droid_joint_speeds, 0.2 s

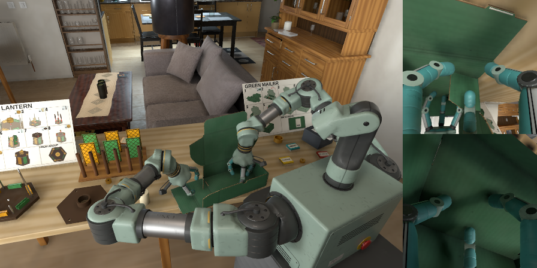R joints 110 13 -123 107 -97 67 158, 440 -34 818, 0 1 -100, 2 100 1, 59, tips 0 -37 147, 33 18 147, -33 19 147. L joints 81 61 -88 114 -102 65 76, 472 196 840, 16 -52 -84, 74 63 -24, 48, tips 0 32 147, 28 -16 147, -28 -16 147. Torso joints 266. Base. Camera -227 502 1605, 74 -37 -56, -44 -90 1

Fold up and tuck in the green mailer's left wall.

[0.00, 0.00, 0.00, 0.00, 0.00, 0.00, 0.00, 0.48, 0.000, 0.000, 0.000, -0.002, 0.005, 0.000, 0.000, 0.000, 0.000, 0.08, -0.24, -0.01, 0.19, -0.22, 0.14, 0.53, 0.66, 0.000, 0.000, 0.000, 0.000, 0.000, 0.000, 0.000, 0.000, 0.000, 0.000, 0.000, 0.000, 0.00]
